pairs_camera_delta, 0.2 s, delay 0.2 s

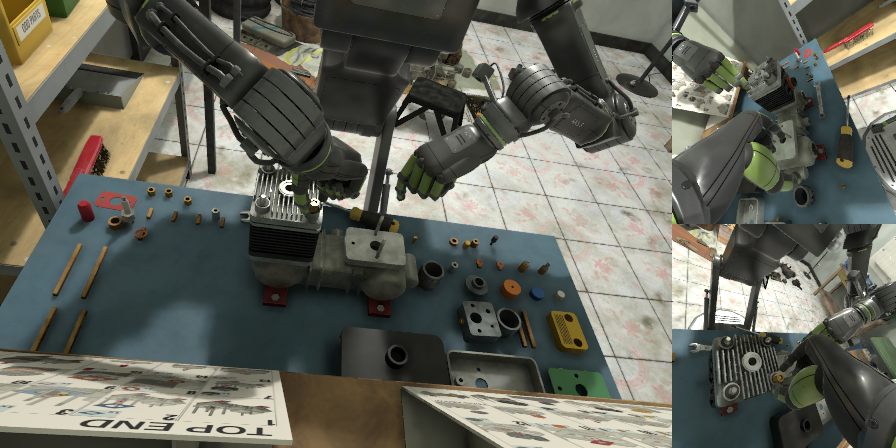R -29 -33 609, -17 65 74, 65 -49 58, 10, tips 15 29 124, 15 65 125, 6 44 74, -10 40 66, -21 39 59. L 144 -53 728, -18 64 74, 94 -12 32, 39, tips 15 -10 124, 15 -84 125, 7 -43 74, -10 -40 66, -21 -39 60. Base. Camera 662, 18 -65 -74

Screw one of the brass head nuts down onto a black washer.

R: position x=+0 y=+0 z=+0 rotation rx=-0.1 ry=-0.1 rz=+0.2 grip=-8 thumb thumb_x=+0 thumb_y=+5 thumb_z=+0 index index_x=+0 index_y=-7 index_z=+0 middle middle_x=+0 middle_y=+0 middle_z=+0 ring ring_x=+0 ring_y=+0 ring_z=-1 little little_x=+0 little_y=+0 little_z=+0 | L: position x=+0 y=+0 z=+0 thumb thumb_x=+0 thumb_y=+1 thumb_z=+1 index index_x=+0 index_y=+0 index_z=+0 middle middle_x=+0 middle_y=+0 middle_z=-1 ring ring_x=+0 ring_y=+0 ring_z=-1 little little_x=+0 little_y=+0 little_z=+0 | base forward=+0 left=+0 turn_left=+0.0
